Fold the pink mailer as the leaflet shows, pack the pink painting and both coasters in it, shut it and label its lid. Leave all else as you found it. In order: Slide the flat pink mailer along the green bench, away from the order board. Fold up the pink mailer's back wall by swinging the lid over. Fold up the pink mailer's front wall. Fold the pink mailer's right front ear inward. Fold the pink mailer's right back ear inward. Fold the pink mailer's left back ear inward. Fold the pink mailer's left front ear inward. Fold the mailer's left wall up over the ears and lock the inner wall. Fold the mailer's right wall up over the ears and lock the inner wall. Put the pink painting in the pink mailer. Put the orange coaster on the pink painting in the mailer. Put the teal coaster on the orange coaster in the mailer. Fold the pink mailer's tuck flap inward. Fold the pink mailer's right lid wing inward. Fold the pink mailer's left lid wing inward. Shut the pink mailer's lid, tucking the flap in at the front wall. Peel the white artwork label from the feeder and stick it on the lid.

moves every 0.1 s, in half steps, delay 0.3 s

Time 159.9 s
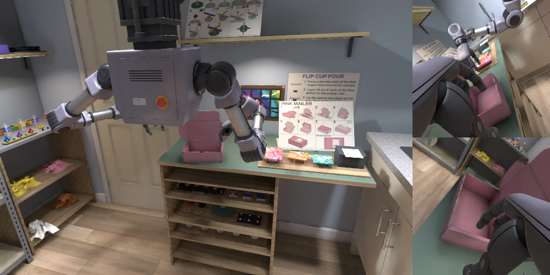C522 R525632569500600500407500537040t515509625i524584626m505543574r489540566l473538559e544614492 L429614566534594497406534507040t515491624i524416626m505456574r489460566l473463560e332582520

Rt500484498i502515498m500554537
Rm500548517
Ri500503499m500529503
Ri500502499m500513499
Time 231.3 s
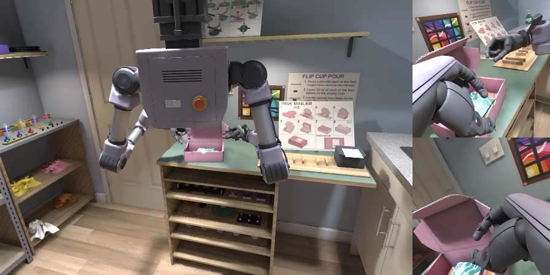C522 R520626571413541526518477596006t515531624i522560625m505543574r489540565l473537559e558618456 L464624556548584476424528442018t515477624i522431625m505456574r489459566l473463560e397617487

R472504496508482477500 L446496512477476483500
R475504500506482476500 L459500521478476481500
R477504501506482476500 L471502528479474480500
R476504503505482478500 L477504533483474477500
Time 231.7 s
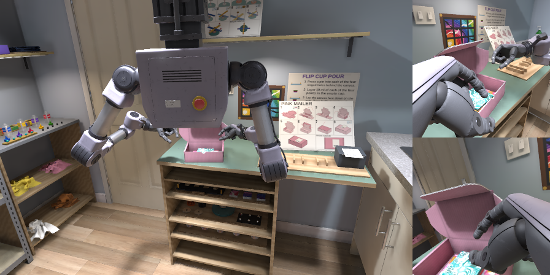C522 R514627570418554518500470595008t515530624i522563626m505543574r489540566l473537560e558619460 L450621553561574471435526429018t515477624i522431625m505456574r489459566l473463560e375605480

R475504504505482478500 L484504537486476476500
R472504505506480476500 L489504542487476474500
R474504506506480476500 L492504544487476474500
R476504507506482476500 L496506545486478472500
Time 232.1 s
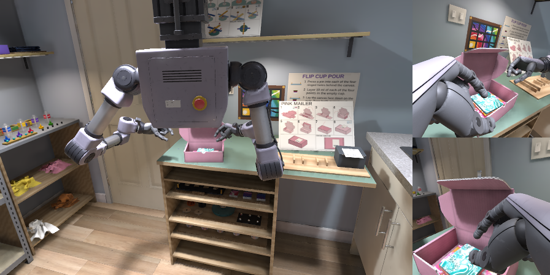C522 R509629570427567510482467593009t515530624i522563626m505543574r489540566l473537560e556620465 L444620560577558474453523415018t515477624i522431625m505456574r489459566l473463560e371601477

R476504507505482478500 L499508547488478473500
R475504509505482478500 L502508556488478473500
R475504512504480477500 L503512561485478474500
R475504512502480476500 L505514566485478474500
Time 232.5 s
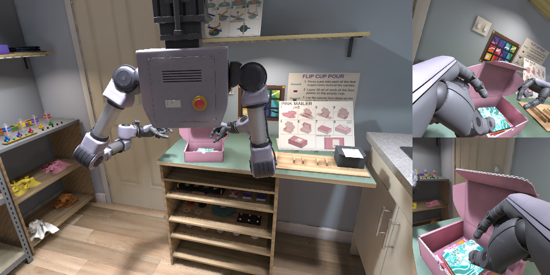C522 R504630571439579504464467587009t515530624i522563626m505543574r489540566l473537560e551622472 L443621569590539483473521406018t515477624i522431625m505456574r489459566l473463560e378607477

R475504512502480476500 L507514567483478473500
R476504510502482476500 L508514566484478475500
R475504512502482476500 L509516567482478474500
R477502513501482478500 L511516563484480475500
